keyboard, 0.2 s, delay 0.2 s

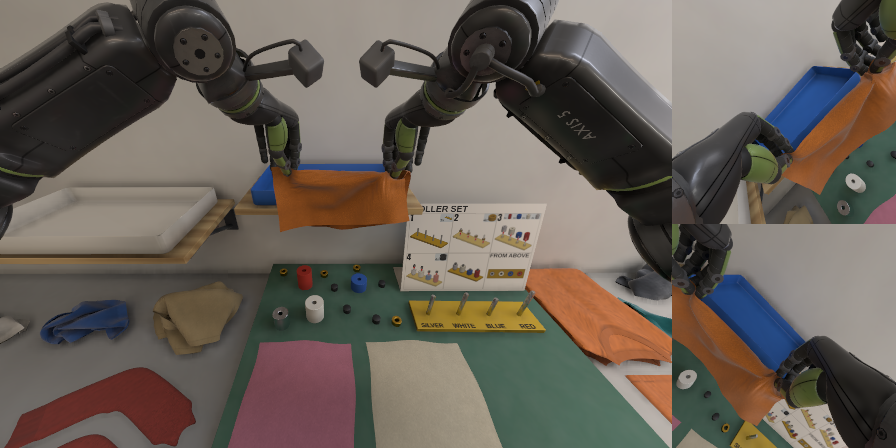R 103 134 390, 0 98 19, -21 -18 96, 0, tips 17 45 122, 21 60 126, 3 57 125, -12 52 122, -28 54 109. L -85 131 393, 1 98 20, -27 20 -94, 0, tips 16 -46 122, 22 -56 125, 4 -55 124, -13 -51 122, -28 -52 109. Base. Head 0 32. Camera 612, 0 52 85, 100 0 0

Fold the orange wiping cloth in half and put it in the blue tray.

R> a10 r5 w21 i2 L> a11 r4 w20 i2
